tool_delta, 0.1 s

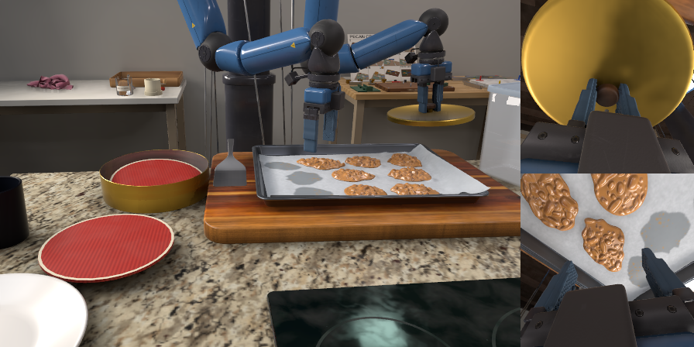R 137 278 933, -1 100 0, -52 -1 -86, 94. L 476 254 1181, 10 99 -2, -98 9 -15, 30. Base. Camera 369, 0 36 93, 100 0 0

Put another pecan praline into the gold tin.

R503498500500500497500 L500501499500500500470 B500500500
